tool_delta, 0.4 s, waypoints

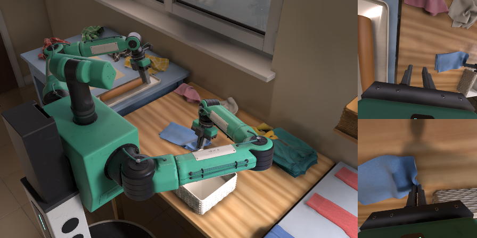R 95 1079 1157, -17 98 -13, 72 4 -69, 4. L -163 930 1477, 24 96 -14, 64 -26 -72, 26. Base. Camera 1114, 0 62 78, 100 0 0

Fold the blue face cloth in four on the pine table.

R507494470500500500499 L500500500
